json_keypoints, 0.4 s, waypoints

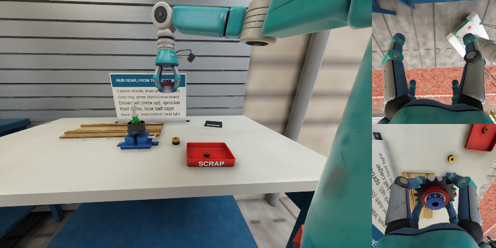R 532 -369 195, 0 0 -100, -8 100 0, 49, tips 0 -30 123, 32 0 123, 0 32 123, -30 0 122. L 471 249 130, 0 0 -100, 0 -100 0, 126, tips 0 73 123, 73 0 123, 0 -73 123, -73 0 123. Base. Head -46 18. Camera 142 -67 215, 66 -68 -32, -72 -70 0
{"right": {"points": [531.6, -369.1, 315.0, 534.5, -403.0, 194.9, 529.0, -334.4, 195.1], "thumb": [0.0, -29.8, 122.6], "index": [31.6, 0.0, 122.7], "middle": [0.0, 32.4, 122.9], "ring": [-30.3, 0.0, 122.3]}, "left": {"points": [471.5, 249.0, 250.2, 471.4, 175.9, 130.2, 471.3, 322.0, 130.2], "thumb": [0.0, 72.7, 123.1], "index": [72.8, 0.0, 123.1], "middle": [0.0, -72.8, 123.1], "ring": [-72.8, 0.0, 123.1]}, "base": [0.0, 0.0, 0.000], "head": [-0.798, 0.320]}

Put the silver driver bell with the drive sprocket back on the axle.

{"right": {"points": [545.5, -279.6, 317.4, 548.0, -306.1, 197.4, 543.2, -252.3, 197.5], "thumb": [0.0, -17.7, 118.9], "index": [13.6, 2.0, 116.7], "middle": [0.0, 13.2, 116.4], "ring": [-14.3, 2.0, 117.3]}, "left": {"points": [471.3, 249.1, 250.6, 471.2, 176.0, 130.6, 471.1, 322.1, 130.5]}}
